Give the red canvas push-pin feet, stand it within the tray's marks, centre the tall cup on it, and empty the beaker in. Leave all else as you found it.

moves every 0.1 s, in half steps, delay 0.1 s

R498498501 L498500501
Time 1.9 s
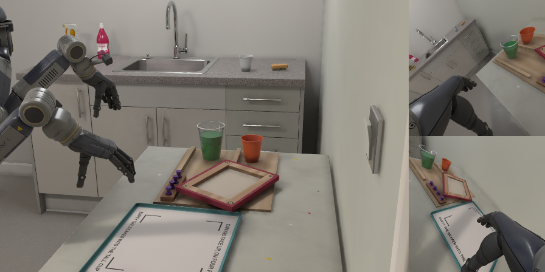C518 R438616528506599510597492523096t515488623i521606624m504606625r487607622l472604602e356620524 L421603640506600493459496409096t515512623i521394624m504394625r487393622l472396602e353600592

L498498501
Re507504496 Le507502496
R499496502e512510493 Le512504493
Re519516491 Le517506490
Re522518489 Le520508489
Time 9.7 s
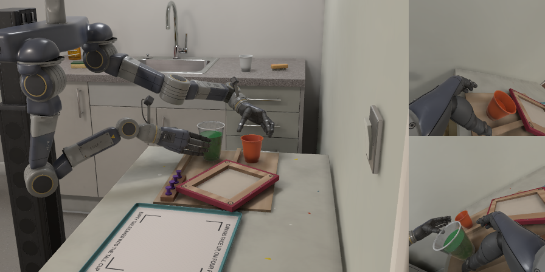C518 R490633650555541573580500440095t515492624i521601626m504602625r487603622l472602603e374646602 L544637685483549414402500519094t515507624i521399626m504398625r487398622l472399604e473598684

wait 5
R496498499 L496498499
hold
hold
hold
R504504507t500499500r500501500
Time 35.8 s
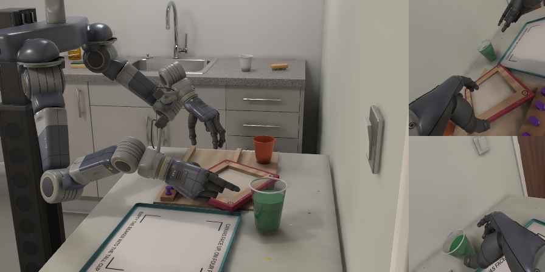C518 R507620532575545548554499416048t515505624i515591626m506544574r490540566l479539560e399637569 L499625614510599496422510562071t515495625i524411626m506406626r490460567l479461560e465617700

R448488546487478511500t500513500i500489500 L498510501t500487500i500511500m500512500
R445488549488476513500t500512500i500490500 L498512501t500495500i500505500m500512500
R445486551488474513500t500510500i500489500 L499514504t500497500i500505500m500510500
R445486551488474513500t500508500i500488500 L499514504t500498500m500505500
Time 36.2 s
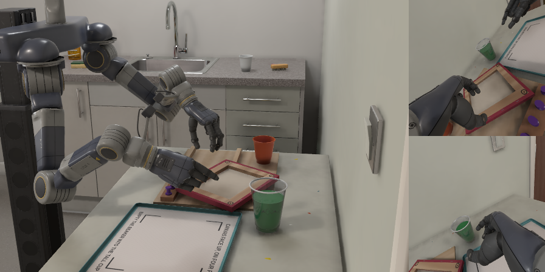C518 R495618543562556555568497427027t515519625i515578626m506544574r490540566l479539560e394638570 L499628615510599496422510562048t515485625i524422626m506421626r490460567l479461560e464618701

R445488551488474513500t500504499i500493499 L499512502500502500500m500504500
R445488551486476513500t500498500i500498500 L499512502t500498500i500502500r500500499
R445488551486476513500t500503499i500494499 L498514501t499500500i500501500
R447488550488476513500t501515497i502483496m500500498r500501498l500500498 L497514503t500499500
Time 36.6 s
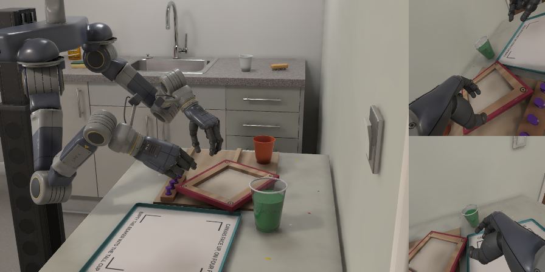C518 R484616552548566558579497438020t515522624i515572625m506543574r490540566l479539560e392638569 L499630614510599496423510563043t515483625i524425626m506425626r490460566l479461559e463619701

R455488546491478512500t500502500i500498500m500500501r500501500l501500500 L499512504t500499500
R463490536491482510500m500500501r500500501 L499512502
R477494523494488507500l500500501 L499512502
R488496513 L499508502
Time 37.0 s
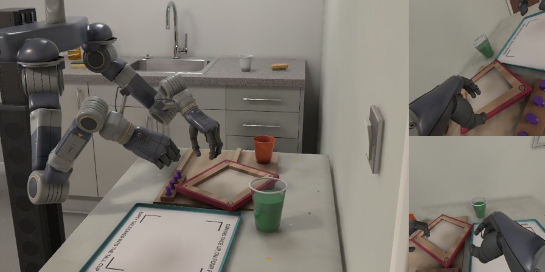C518 R474615561534574558587500450014t515526624i515567625m506543574r490540566l479539560e391638568 L499633614510599496423510563042t515482625i524425626m506425626r490460566l479461559e462621702

L499506502
R498498501500498500500i500501500
hold
L498498501
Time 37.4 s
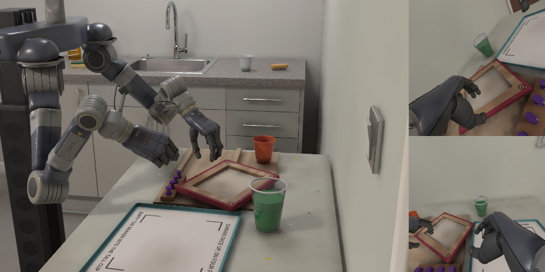C518 R473614562532574559588500452017t515524624i515569625m506543575r490540566l478539560e390637567 L499635615510599496423510563042t515482625i524425626m506425626r490460566l479461559e461622702

hold
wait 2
L498508501
L498518501
L499532502499498502500
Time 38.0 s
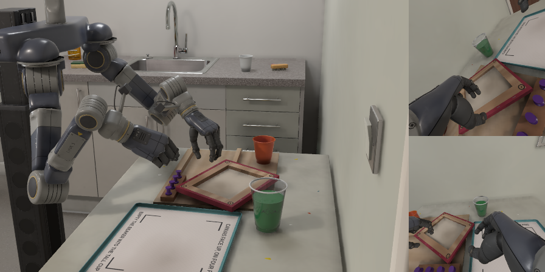C518 R474614562532574559588500452017t515524624i515569625m506543575r490540566l478539560e390637567 L499635614510599496423510563042t515482625i524425626m506425626r490460566l479461559e461622702

L499540502
L498540501
L497534503
L497528503
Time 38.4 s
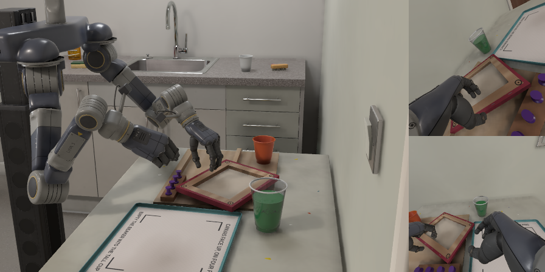C518 R474615562532574559588500452017t515524624i515569625m506543575r490540566l478539560e390637567 L499645614509600496422509562042t515482625i524425626m506425626r490460566l479461559e457626704

L498522501e496504507
L499516504
L499510504
hold
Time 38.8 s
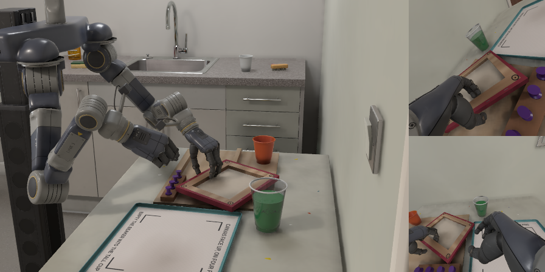C518 R474615561532574559588500452017t515524624i515569625m506543575r490540566l478539560e390637567 L499649614509600496422509562042t515482625i524425626m506425626r490460566l479461559e456627705

L499500502
hold
Lm501499500
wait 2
L498500501m500499500
Lt500495500i500505500m500505500
hold
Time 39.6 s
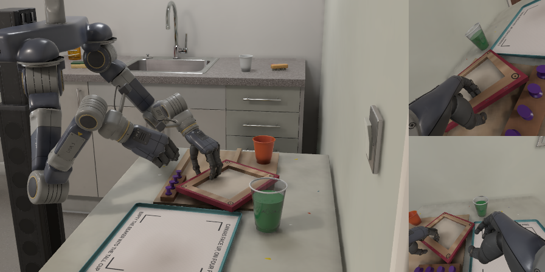C518 R474614562532574559588500452017t515524624i515569625m506543575r490540566l478539560e391637567 L499650615509600496422509562040t515481625i524426626m507425625r490460566l479461559e455627705

Lt500495500i500506500
Lt500495500i500501500m500505500
Lt500495500i500499500m500505500
Lt500495500m500505500
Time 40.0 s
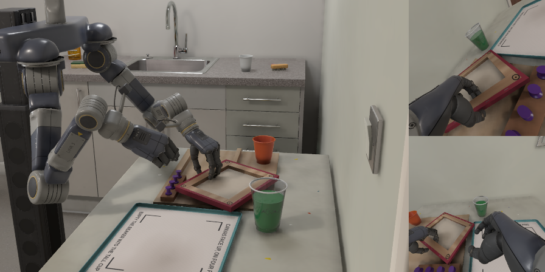C518 R474614561532574559588500452017t515524624i515569625m506543575r490540566l478539560e390637567 L499649614509600496422510562031t515475625i524429626m507429626r490460566l479461559e456627705

Lt500494499i499505499m499504499
Lt501481494i499512497m499510496r500500498l500500498
Lt503469488i498518495m499517493r500500497
Lt504466485i498519494m499518492r500500497l501500497
Lt504466485i498519494m499519492r500500497
L499496502501500502500t504467486r500500497l501499498
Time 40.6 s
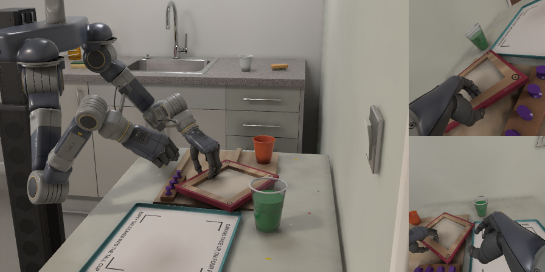C518 R474615562532574559588500452017t515524624i515569625m506543575r490540566l478539560e391637567 L499650614509600496422509562026t515472624i524431625m506430625r490460563l479461556e456627705

L499488502i498520494r500500497l500500498
L499478502r500500497l500500498
L497468505495500497500
L494460509489498493500i497519494r500499497l500499498
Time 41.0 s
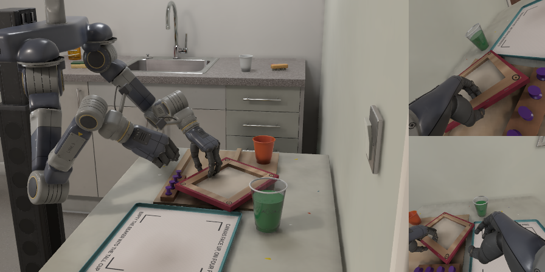C518 R474615561532574559588500452017t515524624i515569625m506543575r490540566l478539560e391637567 L499647614507600497422508562026t515472624i524431625m506431625r490460560l479460554e457626704

L483460516488496491500
L470466525488494491500
L459476537492490492500m500518493r500499499l500499498
L450486547497488495500
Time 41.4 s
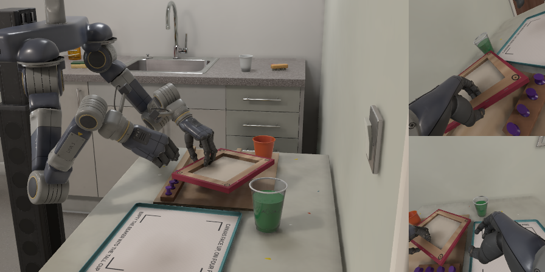C518 R474614562532574559588500452017t515524624i515569625m506543575r490540566l478539560e390637567 L493639620514598489420518557026t515472624i524431625m506431625r490459557l478459552e452631709

L449494552498486499500e460528525
L449498557500484500500r499499499e454528525
L454498562500482500500e449528521
L460498566500482500500e442528522
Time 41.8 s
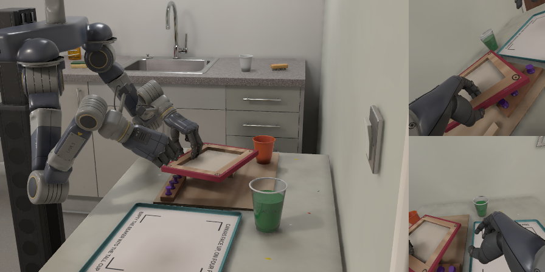C518 R474614562532574559588500452017t515524624i515569625m506543575r490540566l478539560e390637567 L483639632516598490414518547026t515472624i524431625m507431625r490458556l478458551e441637714

L467498568500480500500e439526519
L475498568501480498500e436524516
L488500567501480498500
L498500568500480500500
